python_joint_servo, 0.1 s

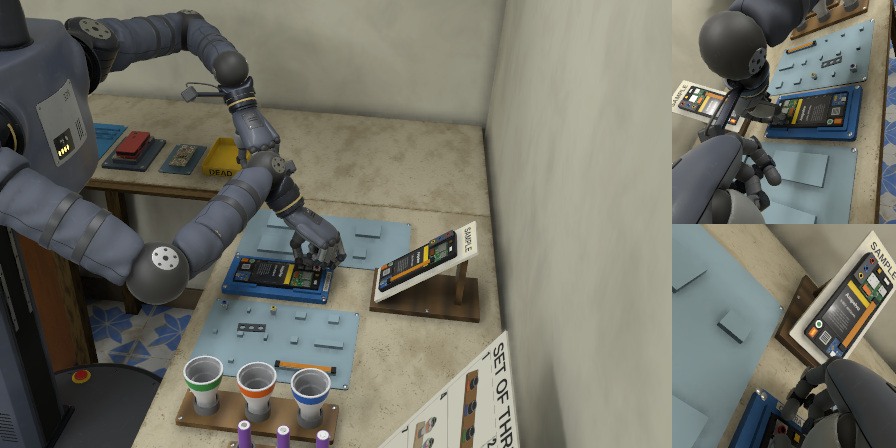R joints 60 6 -76 85 22 -95 70, 564 29 820, -3 -16 -99, 100 -7 -2, 5, tips 18 32 106, 19 61 108, 7 44 65, -10 42 57, -22 41 52. L joints 60 72 -65 135 73 -58 15, 404 187 922, 0 0 -100, -67 74 0, 23, tips 16 -20 107, 17 -73 108, 6 -43 74, -10 -40 66, -22 -39 59. Torso joints 650. Base. Camera 714 -1049 1644, -9 83 -55, 99 13 3
right.servo_j([1.048, 0.104, -1.322, 1.482, 0.383, -1.656, 1.222])
right.gripper.move(0.005)
right.move_thumb(0.018, 0.032, 0.106)
right.move_index(0.019, 0.061, 0.108)
right.move_middle(0.007, 0.044, 0.065)
right.move_ring(-0.010, 0.042, 0.057)
right.move_little(-0.022, 0.041, 0.052)
left.servo_j([1.053, 1.264, -1.133, 2.359, 1.268, -1.008, 0.257])
left.gripper.move(0.023)
left.move_thumb(0.016, -0.020, 0.107)
left.move_index(0.017, -0.073, 0.108)
left.move_middle(0.006, -0.043, 0.074)
left.move_ring(-0.010, -0.040, 0.066)
left.move_little(-0.022, -0.039, 0.059)
torso.move(0.650)
base.move(0.000, 0.000, 0.000)

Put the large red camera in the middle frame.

right.servo_j([1.061, 0.149, -1.312, 1.562, 0.410, -1.650, 1.168])
right.gripper.move(0.006)
right.move_index(0.018, 0.062, 0.108)
right.move_middle(0.007, 0.043, 0.069)
right.move_ring(-0.010, 0.042, 0.059)
right.move_little(-0.022, 0.041, 0.054)
left.servo_j([1.054, 1.262, -1.133, 2.361, 1.266, -1.011, 0.260])
left.move_thumb(0.016, -0.021, 0.107)
left.move_index(0.017, -0.073, 0.107)
left.move_little(-0.021, -0.039, 0.059)
